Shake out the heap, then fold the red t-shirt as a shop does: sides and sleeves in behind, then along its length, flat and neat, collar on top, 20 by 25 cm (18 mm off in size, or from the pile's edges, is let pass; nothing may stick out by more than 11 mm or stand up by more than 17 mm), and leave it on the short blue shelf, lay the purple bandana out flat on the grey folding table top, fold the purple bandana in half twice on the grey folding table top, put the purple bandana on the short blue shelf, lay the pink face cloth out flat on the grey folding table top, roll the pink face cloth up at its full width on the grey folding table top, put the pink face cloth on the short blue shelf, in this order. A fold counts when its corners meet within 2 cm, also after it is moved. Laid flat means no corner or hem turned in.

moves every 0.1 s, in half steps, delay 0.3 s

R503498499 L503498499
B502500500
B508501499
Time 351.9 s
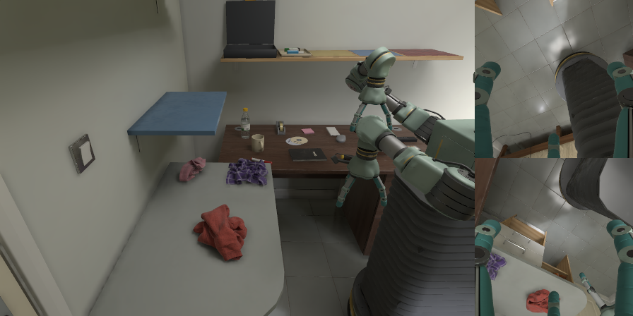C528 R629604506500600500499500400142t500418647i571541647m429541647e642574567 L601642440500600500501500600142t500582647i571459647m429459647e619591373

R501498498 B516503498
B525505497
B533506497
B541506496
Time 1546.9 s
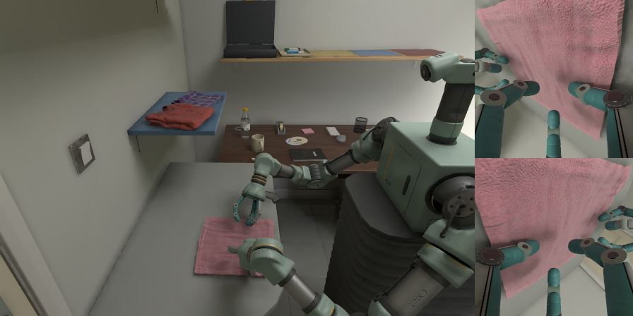C528 R508681455466569437466428439044t500470647i526515647m474515646e589669512 L504681416477570567523571434044t500530647i526485646m474485647e572668339

R501508498 L503508499
R501512498 L503514499
R503512499 L501516498
R503508499 L501512498
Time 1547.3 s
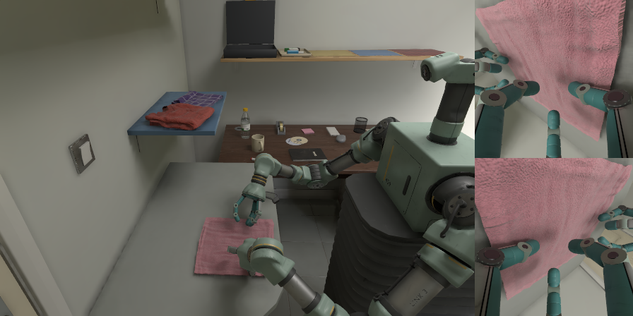C528 R508681455465569437467428439044t500470647i526515647m474515646e589669512 L504681416477570567523571434044t500530647i526485646m474485647e572668339

R503506499 L503508499
L502504501
R502502501 L502504501
L502504501
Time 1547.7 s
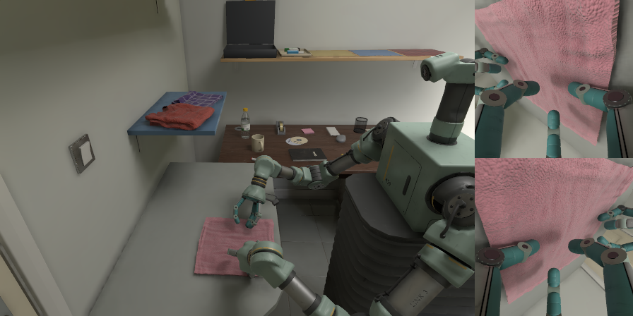C528 R508684455465569437467428439044t500470647i526515647m474515646e590670512 L504684415477570567523571434044t500530647i526485646m474485647e573669340

R502502501 L502504501t500503501
R504502500 L504504500
R507500499 L507502499t500504501
R513500498t500498501 L512502500
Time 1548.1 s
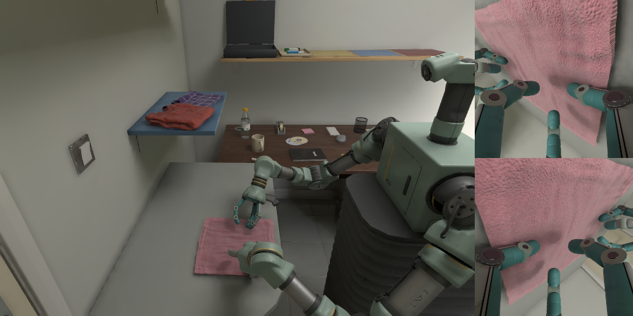C528 R508684455465569437467428439044t500471646i526515647m474515646e590670512 L504685415477570567523571434043t500528646i526485646m474485647e573669340

R515498497t500497501 L518500501t500506502
R520498497 L522500501
R522500498t500496501 L525502500t500507502
R526500498t500496501 L526502498t500507502
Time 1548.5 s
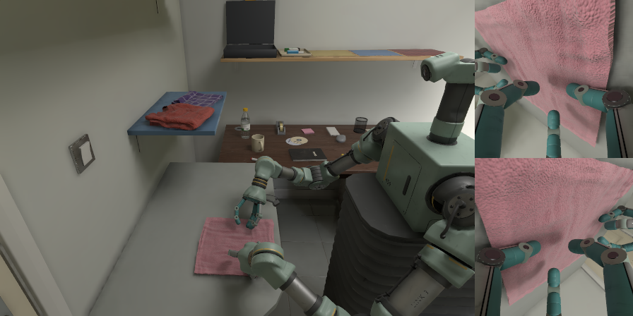C528 R509685455465569437467428439043t500472646i526515647m474515646e591670512 L505685415476570567523571434042t500527646i526485646m474485647e573669339

R526500498 L527502496t500507502
R527500496t500495501 L529502497t500508502
R527500496 L529502497
R527500496t500494501 L529502497t500509502
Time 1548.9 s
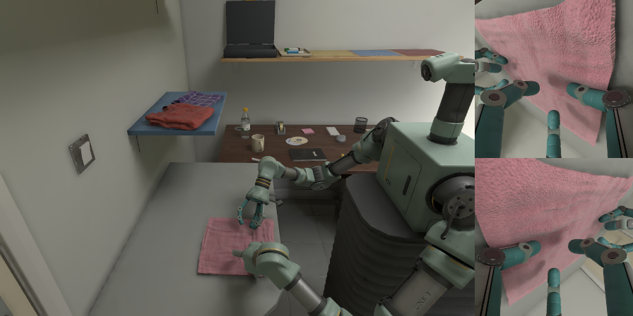C528 R511685455465569437467428439043t500472646i526515647m474515646e593671513 L508685415476570567523571434043t500528646i526485646m474485647e575670338

R526500498 L529504497
R526500498t500494502 L530502498t500509502
R529500497t500494502 L530502498t500509502
R529500497 L530502498t500510502
